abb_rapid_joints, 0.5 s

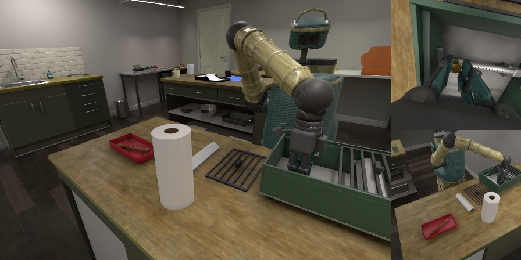R joints 138 -3 49 83 149 68 147, 714 194 94, 0 0 -100, -100 4 0, 21. Torso joints 422. Camera 1271 287 453, -69 -60 -39, -64 76 -4
MoveAbsJ [137.8,-2.8,49.2,83.4,148.5,67.7,147.1], vmax, fine, tool0;
g_MoveTo 20.7;
Set_torso [421.9];

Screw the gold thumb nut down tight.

MoveAbsJ [137.3,-2.7,49.9,83.1,147.6,68.4,144.4], vmax, fine, tool0;
g_MoveTo 32.9;
